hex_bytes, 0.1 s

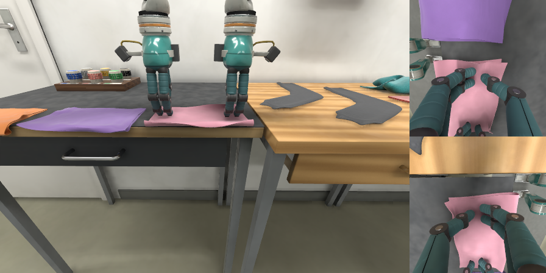R 63 126 369, -2 100 1, 3 2 -100, 9, tips 0 -14 146, 12 11 146, -12 12 146. L -94 126 375, 0 100 2, 0 -2 100, 8, tips 0 14 146, 12 -11 146, -12 -12 146. Base. Head 0 29. Camera 944, 0 48 88, 100 0 0

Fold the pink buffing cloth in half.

7FB818800800800800EA58007FD7F380080D8018008008007FF7EA800800800800EAA80080080080080080D800800800800800800800800
